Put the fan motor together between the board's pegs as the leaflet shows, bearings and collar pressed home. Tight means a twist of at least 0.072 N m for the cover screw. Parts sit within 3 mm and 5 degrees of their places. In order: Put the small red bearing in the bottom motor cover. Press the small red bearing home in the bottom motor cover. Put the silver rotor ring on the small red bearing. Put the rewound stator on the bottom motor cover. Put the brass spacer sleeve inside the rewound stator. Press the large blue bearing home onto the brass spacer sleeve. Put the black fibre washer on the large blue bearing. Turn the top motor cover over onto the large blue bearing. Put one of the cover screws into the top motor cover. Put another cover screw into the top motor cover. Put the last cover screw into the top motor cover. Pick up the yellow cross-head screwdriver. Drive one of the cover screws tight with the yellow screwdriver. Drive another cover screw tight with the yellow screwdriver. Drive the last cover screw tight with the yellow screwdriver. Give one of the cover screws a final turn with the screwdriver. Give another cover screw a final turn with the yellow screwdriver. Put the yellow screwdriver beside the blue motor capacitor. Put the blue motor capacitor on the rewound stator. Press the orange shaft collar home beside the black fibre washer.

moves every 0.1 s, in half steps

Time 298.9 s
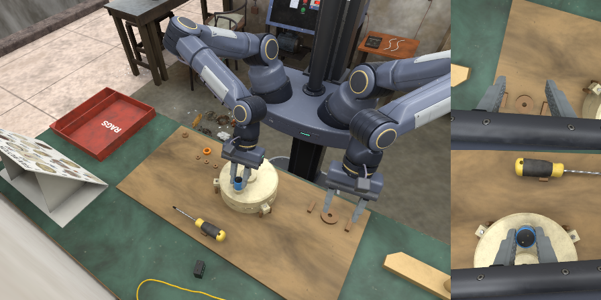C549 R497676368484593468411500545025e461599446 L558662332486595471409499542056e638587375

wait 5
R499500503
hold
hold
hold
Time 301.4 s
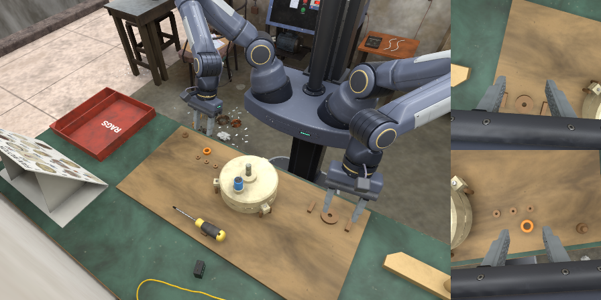C549 R468676422483596478421500562046e459583503 L558662332486595471409499542056e638587375

R501590504e454550464
R502574503e461546468
R502552503e473538478
R501538502
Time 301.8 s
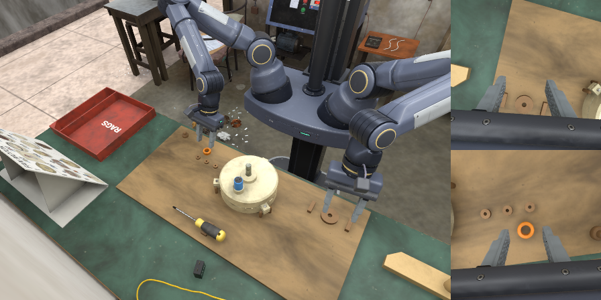C549 R468690423483596478421500562046e451592497 L558662332486595471409499542056e638587375

R501518502
hold
R501498502
hold
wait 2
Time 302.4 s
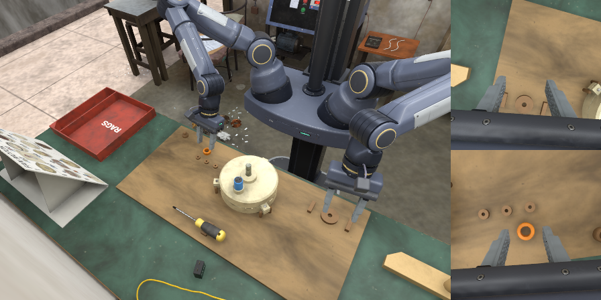C549 R469692423482596478421500562046e450594495 L558662332486595471409499542056e638587375

R501512502
R501524502
R503532501499500498500
R502530499
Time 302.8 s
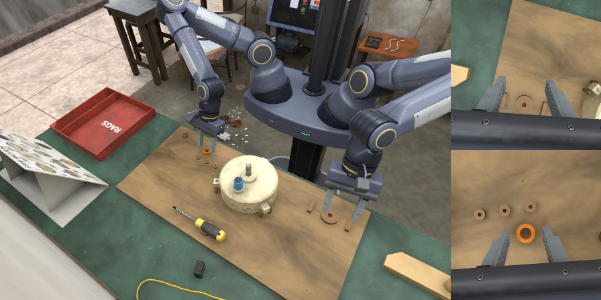C549 R469697423483596478421500562046e448597494 L558662332486595471409499542056e638587375

R501526502
R501520502
R501510502
hold
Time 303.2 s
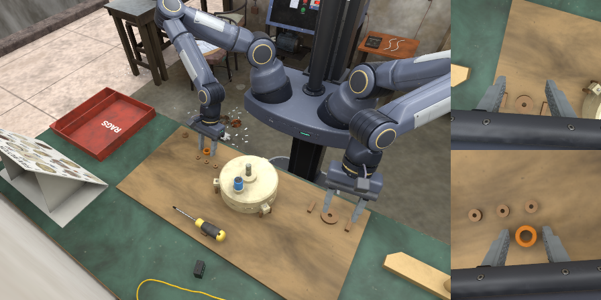C549 R469701422483596478421500562046e446601492 L558662332486595471409499542056e638587375

hold
R501498502500500500460
R501500502500500500460
R501500502500500500460
hold
R501498502500500500460
R501498502500500500469
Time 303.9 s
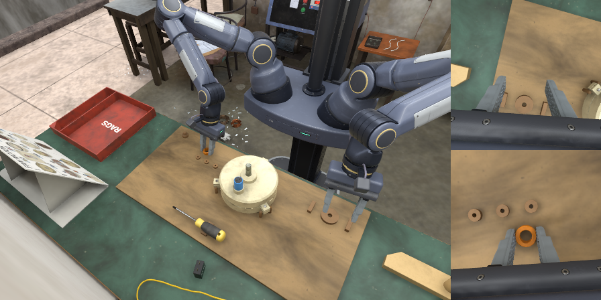C549 R469701422483596478421500562028e446601492 L558662332486595471409499542056e638587375

hold
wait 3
R501472502
R501442502e522458521
R502412499e536438531
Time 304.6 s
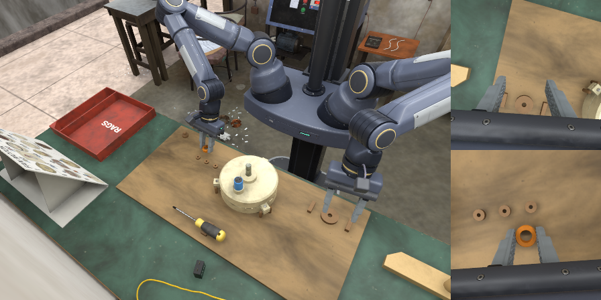C549 R469697422483596478421500562028e449596494 L558662332486595471409499542056e638587375

R507398495e547432533
R516390484e549434522
R527396472e539450505
R541410453500496500500e521470478
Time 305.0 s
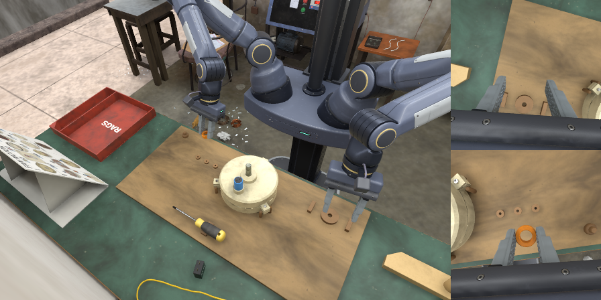C549 R471674419483596478421500562028e458583499 L558661332486595471409499542056e638587375

R554424437500490500500e508488451
R563450428500486500500e495504426
R571468420500486500500e490516403
R575486418500488500500e492524392
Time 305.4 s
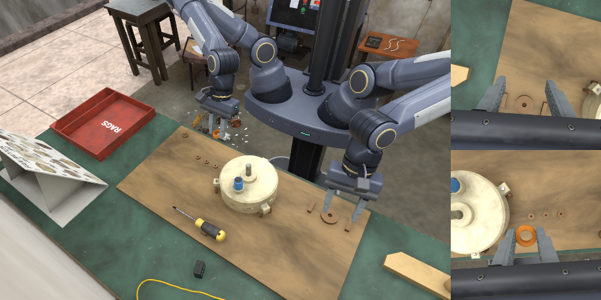C549 R484662405485596477417500555028e458583485 L558662332486595471409499542056e638587375

R575494415498488501500e503526387
R571502420498486501500e510526394
R566504426498486501500e514526403
R554506441499490498500
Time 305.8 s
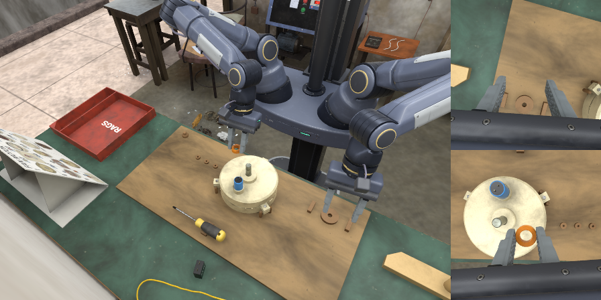C549 R499662388486596476412499547028e460588462 L558662332486595471409499542056e638587375

R540510456499494498500
R526516470
R515518483
R507514495
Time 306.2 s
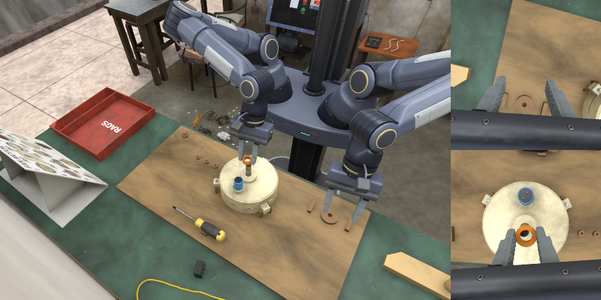C549 R505666380488596475411500545028e462592453 L558662332486595471409499542056e638587375

R503504501
hold
hold
R501504502
R501512502
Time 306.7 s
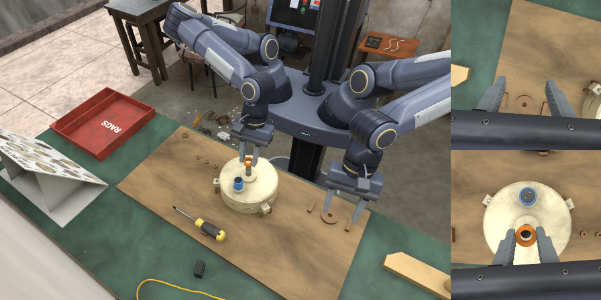C549 R505667380488596475411500545028e462592452 L558662332486595471409499542056e638587375

R501516502
R499518503
R499530503
R499540503
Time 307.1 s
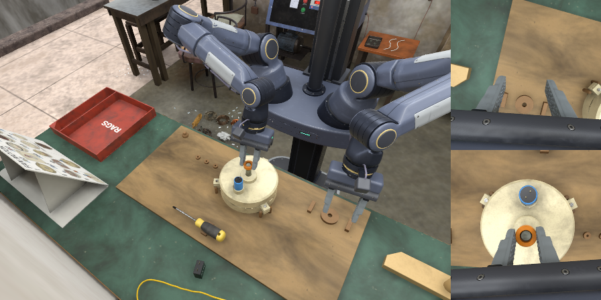C549 R505671380488596475411500545028e462594451 L558662332486595471409499542056e638587375

R501542504
R499532503498500501500
R499526503
R501520502e496518491
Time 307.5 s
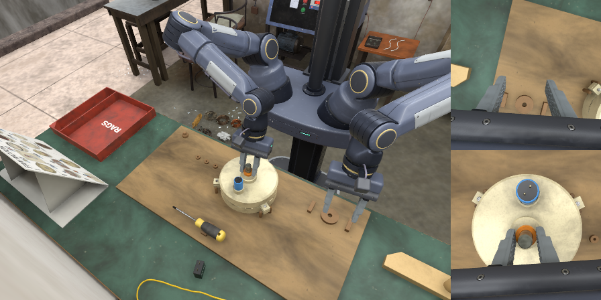C549 R505679380487596475411500545028e462597448 L558662332486595471409499542056e638587375

R499518503
R499518503
R501520504
hold
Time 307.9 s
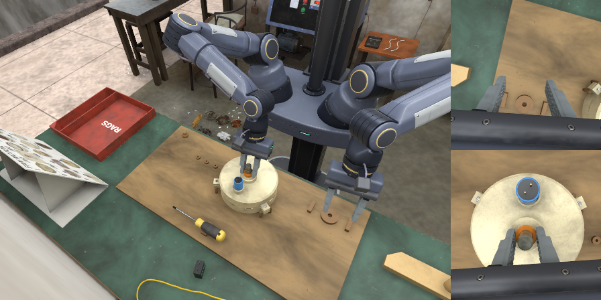C549 R505680380487596474411500545028e461598448 L558662332486595471409499542056e638587375

hold
hold
R499510503
R499502503
R499498503
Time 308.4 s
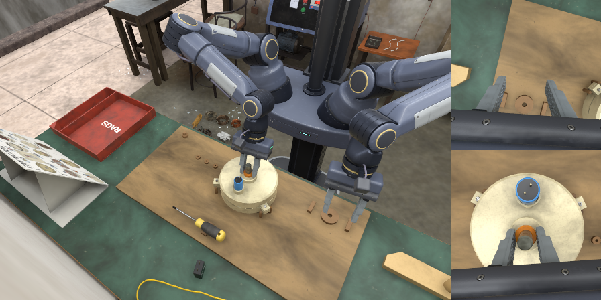C549 R505680380487596474411500545028e461598448 L558662332486595471409499542056e638587375

R501492504
hold
hold
R501494504
R499498503500500500510
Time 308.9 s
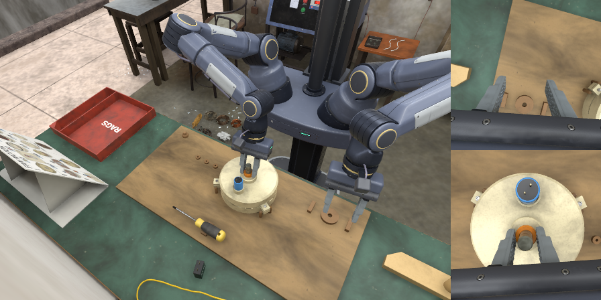C549 R505680380487596474410500545028e461598448 L558662332486595471409499542056e638587375

hold
hold
hold
hold
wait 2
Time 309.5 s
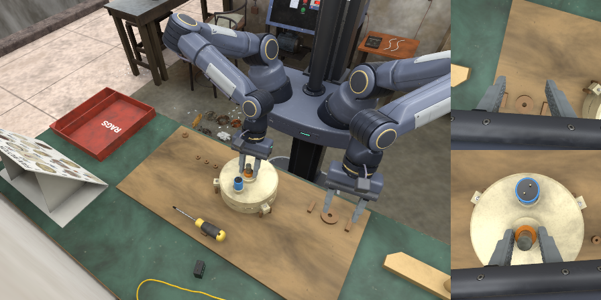C549 R505680380488596475411500545038e461598448 L558662332486595471409499542056e638587375

hold
hold
hold
R502476503
R501450504
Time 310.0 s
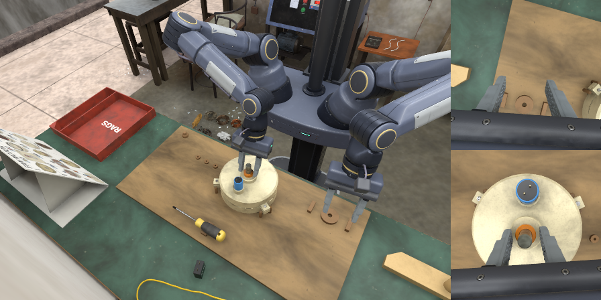C549 R505677380487596475411500545038e461597449 L558662332486595471409499542056e638587375

R495426506
R485416513e500468536
R463424528500504500500e491470554
R440444543500508500500e485472573
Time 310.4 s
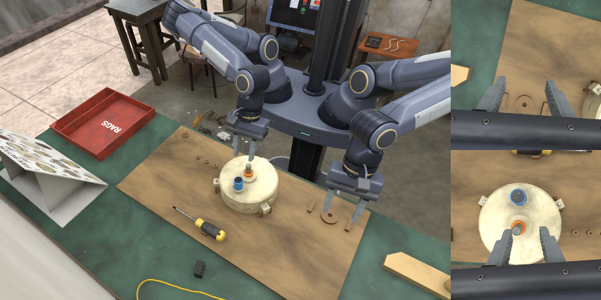C549 R500661383487596475411500546038e461590457 L558662332486595471409499542056e638587375

R423472555500510500500e480476584
R418488558498510501500e481482586
R418498561498510501500e485486588
R416500562500510500500e490488589
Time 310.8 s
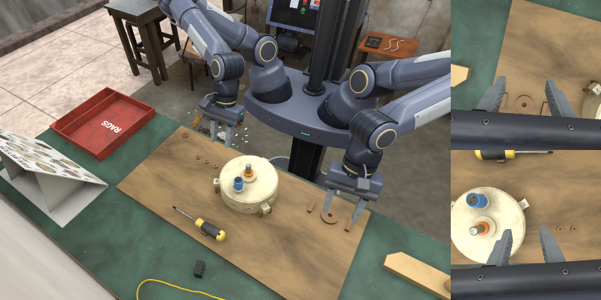C549 R483659395485596475415500553038e458585476 L558662332486595471409499542056e638587375

R418500561501510502500e496490583
R418498558501510502500
R430500550498508501500
R438500544498508501500
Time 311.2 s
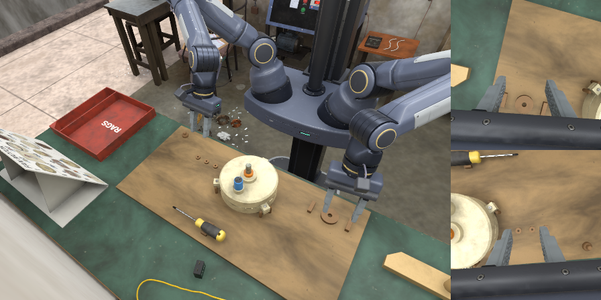C549 R467659406483595475418500558038e458583493 L558662332486595471409499542056e638587375

R458498534500506500500
R471498522
R486498512
R496500505
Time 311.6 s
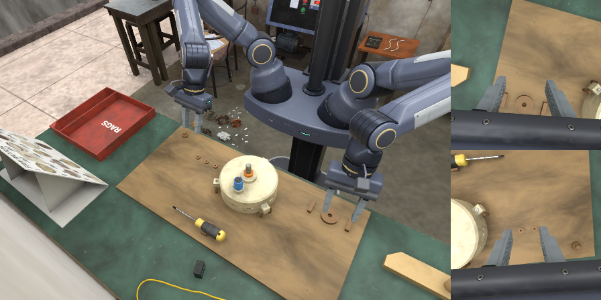C549 R462659410482595476420500559038e459582499 L558662332486595471409499542056e638587375

hold
hold
hold
hold
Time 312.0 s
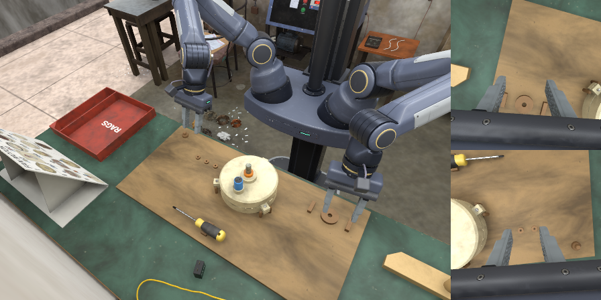C549 R462659410482595476420500560038e459582499 L558662332486595471409499542056e638587375

R501498502
hold
hold
hold
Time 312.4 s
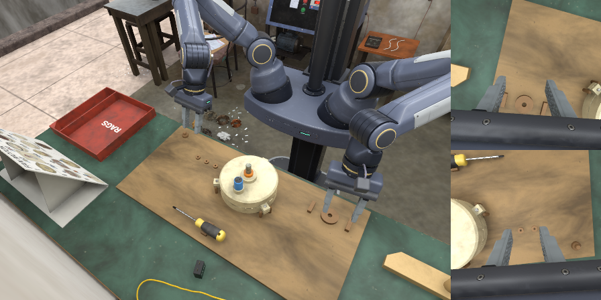C549 R462659410482595476420500560038e459582499 L558662332486595471409499542056e638587375

done
